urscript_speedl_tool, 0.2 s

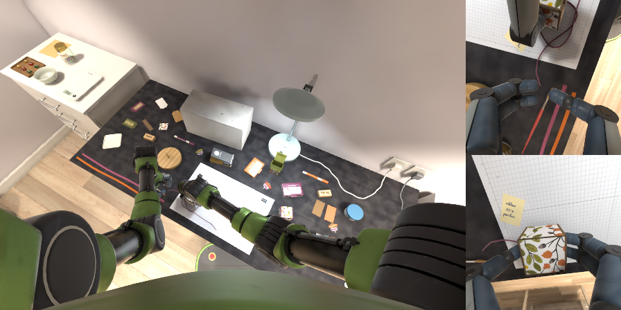R -189 967 285, 0 100 0, 85 0 -53, 50, tips 0 -33 133, 12 34 135, -12 34 135. L -314 947 321, 21 98 1, -33 8 -94, 14, tips 0 16 129, 12 -15 130, -12 -15 130. Base. Head 0 62. Camera 1015, 0 88 47, 100 0 0

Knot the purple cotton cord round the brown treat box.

speedl(in_tool([0.005, 0.000, 0.044, 0.00, 0.00, -0.13]), a=5) # right
rq_move(184) # right
set_thumb([0.000, 0.000, 0.000]) # right
set_index([0.000, 0.000, 0.000]) # right
set_middle([0.000, 0.000, 0.000]) # right
speedl(in_tool([0.000, 0.000, 0.000, 0.00, 0.00, 0.00]), a=5) # left
rq_move(227) # left
set_thumb([0.000, 0.000, 0.000]) # left
set_index([0.000, 0.000, 0.000]) # left
set_middle([0.000, 0.000, 0.000]) # left
set_base([0.000, 0.000, 0.00])
set_head([0.00, 0.00])
